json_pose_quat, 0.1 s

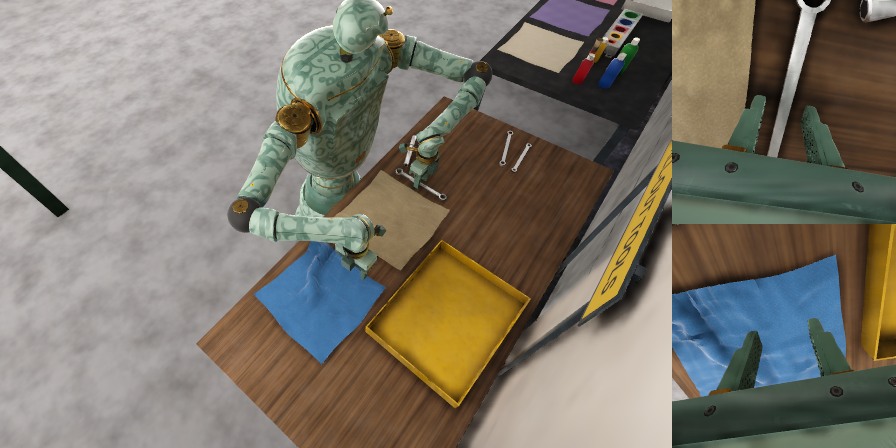R 448 -399 105, 0 1 -100, 100 0 0, 48. L 384 63 23, -1 0 -100, 4 100 0, 38. Base. Camera 760 -791 1106, -38 40 -83, 77 64 -5
{"right": {"position": [0.448, -0.399, 0.105], "rotation": [0.001, -0.707, -0.708, -0.003], "gripper": 0.048}, "left": {"position": [0.384, 0.063, 0.023], "rotation": [0.004, -0.022, -1.000, -0.001], "gripper": 0.038}, "base": [0.000, 0.000, 0.000]}

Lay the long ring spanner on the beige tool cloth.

{"left": {"position": [0.384, 0.063, 0.021]}}
